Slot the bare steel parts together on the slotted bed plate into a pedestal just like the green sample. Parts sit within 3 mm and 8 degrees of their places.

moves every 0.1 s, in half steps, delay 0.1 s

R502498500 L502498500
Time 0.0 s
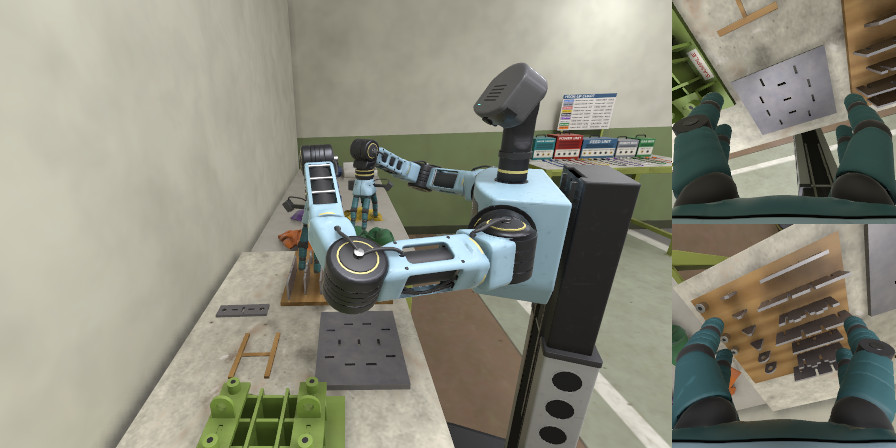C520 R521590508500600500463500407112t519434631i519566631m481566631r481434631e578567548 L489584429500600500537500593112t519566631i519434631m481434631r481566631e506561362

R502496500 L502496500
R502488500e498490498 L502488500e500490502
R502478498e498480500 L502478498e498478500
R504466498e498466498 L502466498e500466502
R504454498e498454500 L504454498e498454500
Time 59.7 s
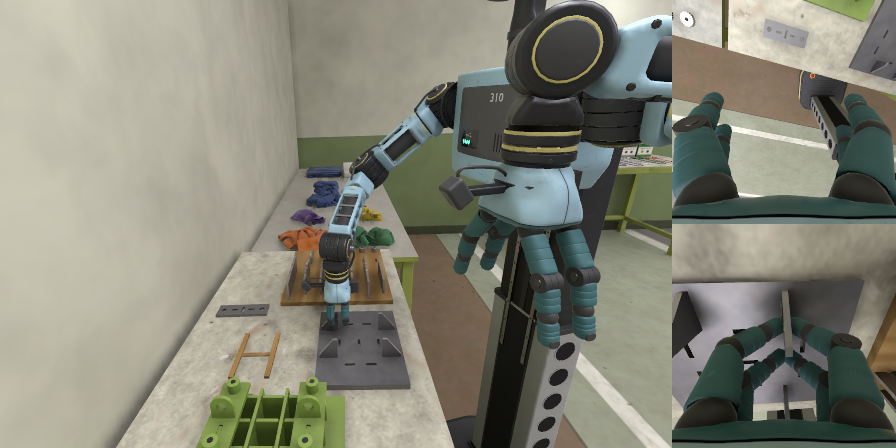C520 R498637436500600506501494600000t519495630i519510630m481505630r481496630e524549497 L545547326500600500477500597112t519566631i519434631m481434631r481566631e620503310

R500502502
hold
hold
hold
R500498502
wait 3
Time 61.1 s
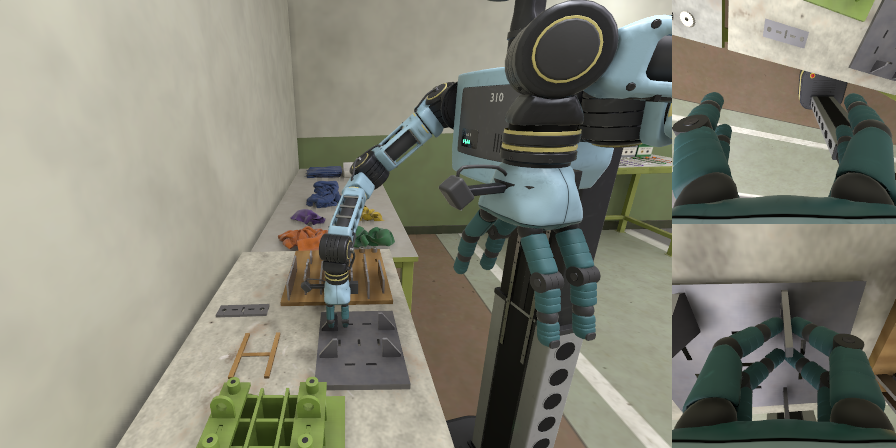C520 R498637436500600506501494600004t519492630i519513631m481508630r481493630e524549496 L545547326500600500477500597112t519566631i519434631m481434631r481566631e620503310

Rt500490500r500491500
Rt500493501i500503501m500507501r500492501
R502496502i500499501
R502482502
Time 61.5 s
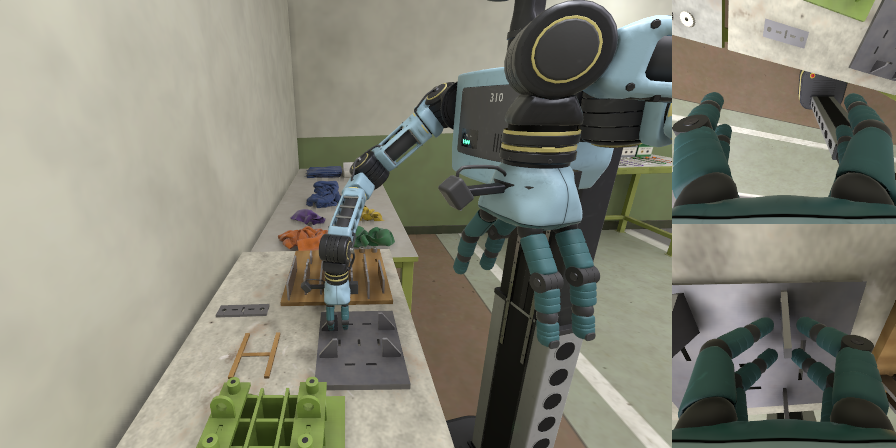C520 R498638436500600506501494600021t519482631i519520631m481515631r481485631e524549496 L545547326500600500477500597112t519566631i519434631m481434631r481566631e620503310

R502464502i500498500
R502436504500498500500r500499500
R502412510500496500500
R505404526500484500500
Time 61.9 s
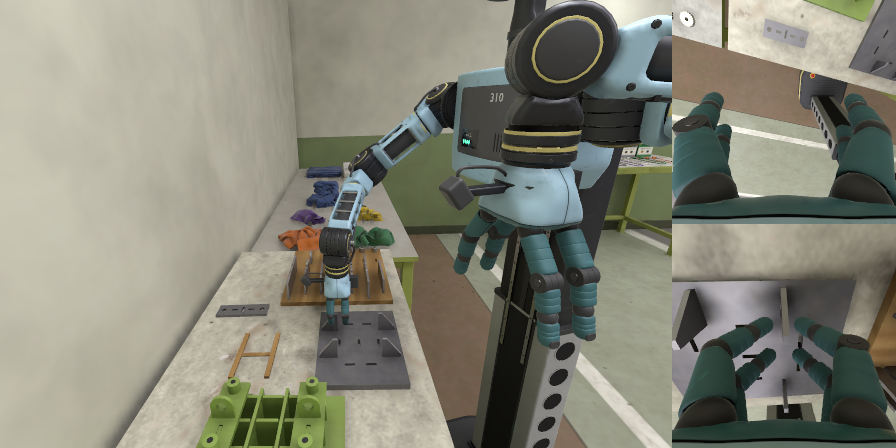C520 R498631436500600506501494600019t519482631i519518631m481517631r481483631e523548498 L545547326500600500477500597112t519566631i519434631m481434631r481566631e620503310

R509406546500470500500
R512424562500458498500
R514444572498452498500
R514462576498448498500
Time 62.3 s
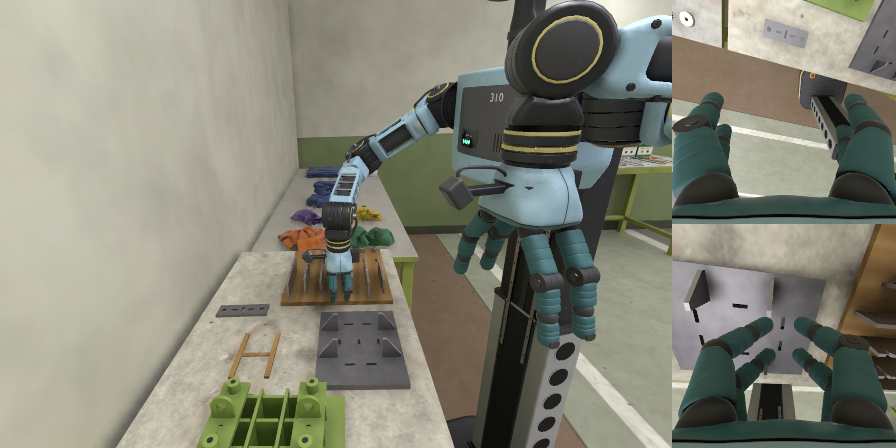C520 R499617442498600505485495599019t519482631i519517631m481517631r481483631e521542508 L545547326500600500477500597112t519566631i519434631m481434631r481566631e620503310

R516474576500448498500
R514480576500448498500
R514484574500448498500
R514490574500448498500
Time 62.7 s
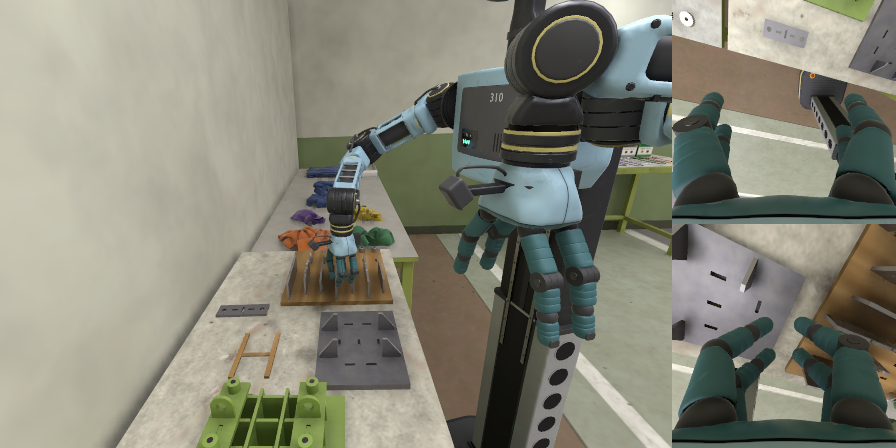C520 R501613454497600504458495591019t519482631i519517631m481517631r481483631e522536521 L545547326500600500477500597112t519566631i519434631m481434631r481566631e620503310

R514492574500448498500
R514494574498450496500
R514496576498450496500
R514498576500450498500
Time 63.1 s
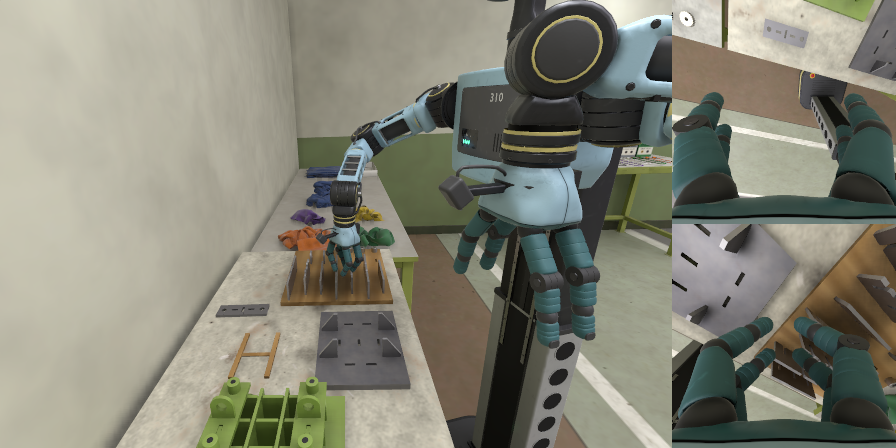C520 R503612465497600502434497575019t519482631i519517631m481517631r481483631e526531531 L545547326500600500477500597112t519566631i519434631m481434631r481566631e620503310

R514498574500448498500
R514500574500448498500
R514504574500448498500
R514506574500450498500
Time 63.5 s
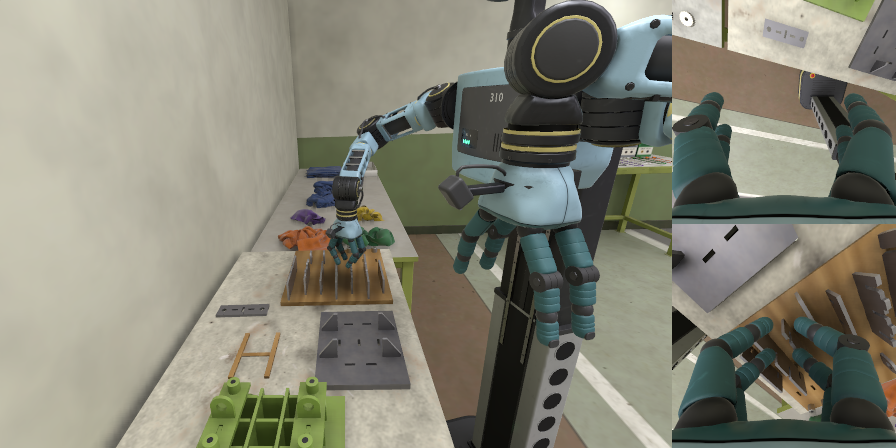C520 R505611477498600501416498553019t519482631i519517631m481517631r481483631e532526540 L545547326500600500477500597112t519566631i519434631m481434631r481566631e620503310

R514510572500450498500
R514516572500450498500
R514524574500448498500
R514540572500450498500
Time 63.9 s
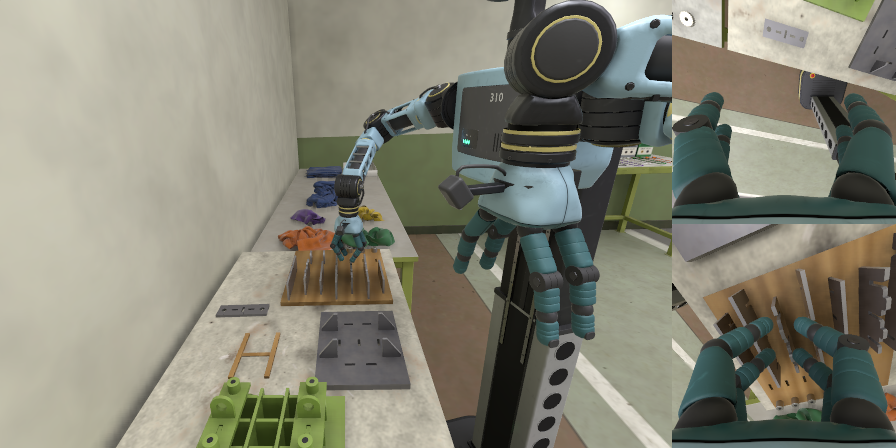C520 R507613488499600500404499528019t519482631i519517631m481517631r481483631e538522546 L545547326500600500477500597112t519566631i519434631m481434631r481566631e620503310

R514560568500452498500
R511576552500464498500
R507584534500478498500
R504576516
